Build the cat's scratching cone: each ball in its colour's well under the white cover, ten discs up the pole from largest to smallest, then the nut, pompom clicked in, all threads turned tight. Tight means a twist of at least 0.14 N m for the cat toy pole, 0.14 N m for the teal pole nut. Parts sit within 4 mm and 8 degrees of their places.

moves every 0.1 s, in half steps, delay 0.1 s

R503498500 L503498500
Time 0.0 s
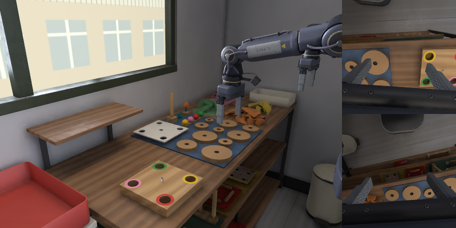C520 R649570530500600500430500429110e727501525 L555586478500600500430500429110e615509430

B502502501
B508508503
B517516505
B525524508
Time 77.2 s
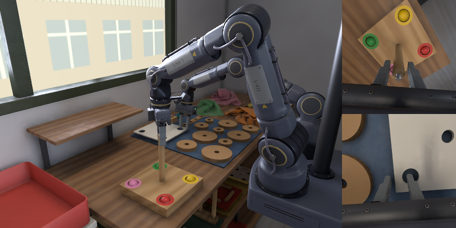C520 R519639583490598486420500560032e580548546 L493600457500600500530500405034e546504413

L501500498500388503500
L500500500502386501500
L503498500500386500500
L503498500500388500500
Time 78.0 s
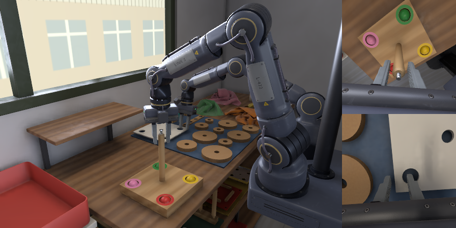C520 R519639583490598486420500560032e580548546 L493600457501600500595499531034e549503417

hold
L503500500500500500482
hold
hold
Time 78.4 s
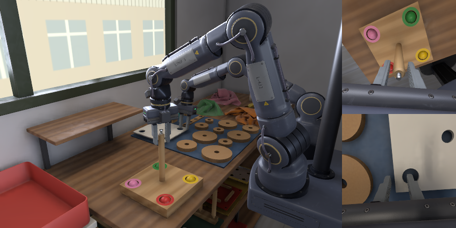C520 R519639583490598486420500560032e580548546 L493600457501600500591499542034e549503417

L501498498
hold
hold
L503498500500508500494
L503498500500544500500
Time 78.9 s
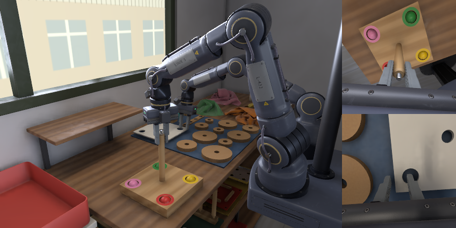C520 R519639583490598486420500560032e580548546 L493600457501600500591500542021e549503417

L503498500500586500500
L501498498500610500500
L503498500500614500500
L503498500500612500500
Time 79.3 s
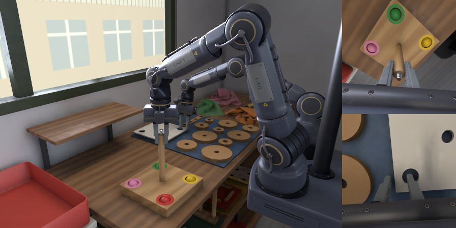C520 R519639583490598486420500560032e580548546 L493600457500600500599500484021e548504416

L503498500500612500500
L503498500500612500500
L503498500500612500500
L503498500501612498500
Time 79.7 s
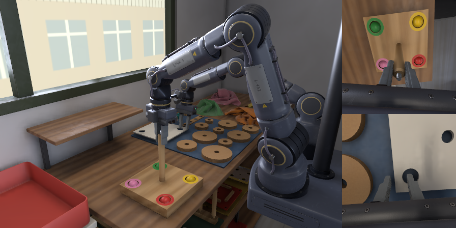C520 R519639583490598486420500560032e580548546 L493600457500600500558500418021e547504413

L504498498501614498500
L504498498500614500500
L504498498500612500500
L504498498500614500500
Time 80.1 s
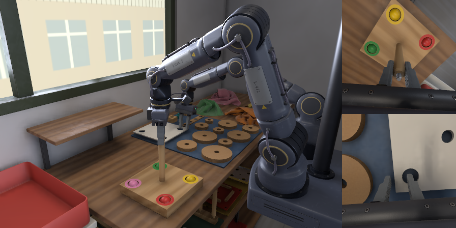C520 R519639583490598486420500560032e580548546 L493600457500600500482500402021e546505411

L504498498500616500500
L504498498500616500500
L504498498500614500500
L504498498500614500500
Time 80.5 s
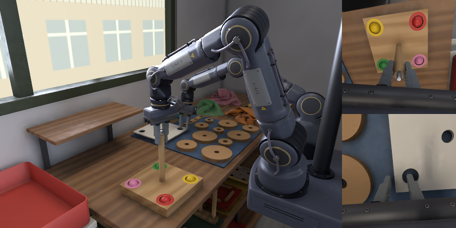C520 R519639583490598486420500560032e580548546 L493600457500600500417500445021e545506410

L503498497500616500500
L503498497500614500500
L503498497500612500500
L503498497500614500500
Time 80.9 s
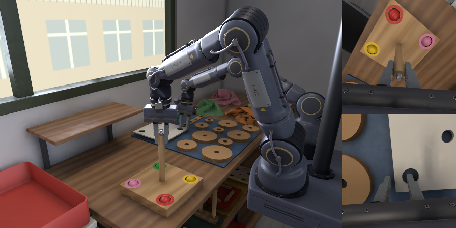C520 R519639583490598486420500560032e580548546 L493600457500600500402500521021e544506408

L503498497500614500500
L503498497500614500500
L501498498500614500500
L501498498500614500500
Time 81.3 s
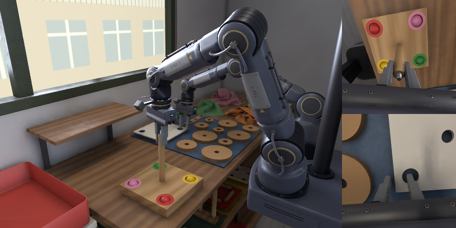C520 R519639583490598486420500560032e580548546 L493600457500600500447500585021e543507406

L501498498500606500500
L501498498500570500500
hold
hold
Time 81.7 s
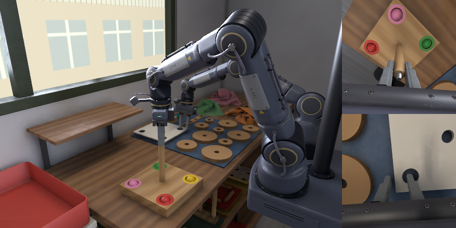C520 R519639583490598486420500560032e580548546 L493600457500600500505500600021e541508405

hold
L501498498500500500513
hold
hold
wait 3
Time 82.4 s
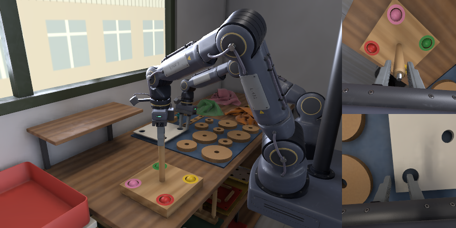C520 R519639583490598486420500560032e580548546 L493600457500600500506500600034e541508405

L503498500500476500500
L503498500500434500500
L503498500500400500500
L503498500500390500500
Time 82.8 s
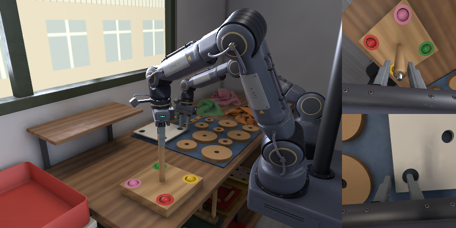C520 R519639583490598486420500560032e580548546 L493600457500600500476500597034e542508405

L503498500500386500500
L503498500500388500500
L503498500500388500500
L503500500500384500500
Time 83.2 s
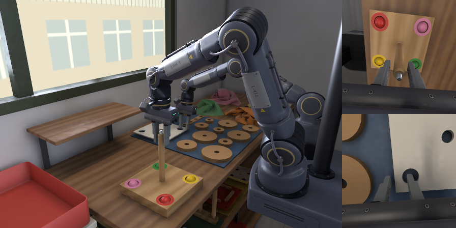C520 R519639583490598486420500560032e580548546 L493600457500600501414500552034e543507407

L501500498500384500500
L501498498498388499500
L503498500498388499500
L503498500500388500500
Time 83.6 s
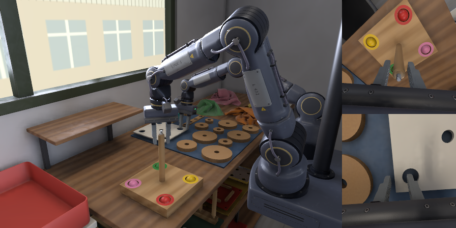C520 R519639583490598486420500560032e580548546 L493600457500600500403500474034e544506409

L503498500499386502500
L501498498499386502500
L503500500500388500500
L503498500500388500500
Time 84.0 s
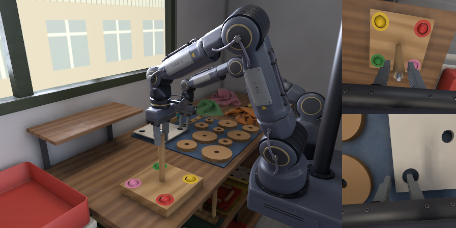C520 R519639583490598486420500560032e580548546 L493600457500600500451500413034e545505411

L503498500500386500500
L501498498500384500500
L501498498502386501500
L503498500500386500500
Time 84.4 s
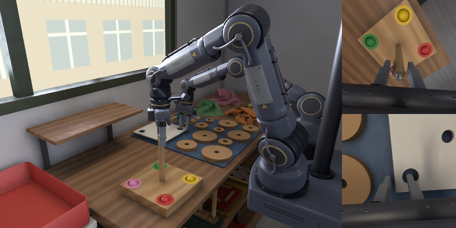C520 R519639583490598486420500560032e580548546 L493600457500600500529500404034e546505413

L503498500500386500500
L502500501500386500500
L501500498499386502500
L501498498499388502500
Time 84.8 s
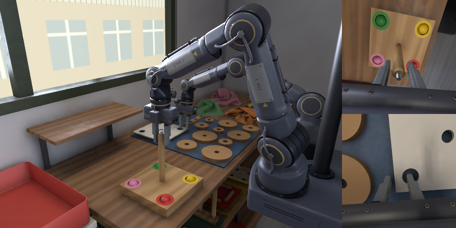C520 R519639583490598486420500560032e580548546 L493600457500600500589500455034e547504415

L503498500500388500500
L503498500500388500500
L503498500500410500500
L501498498499454502500
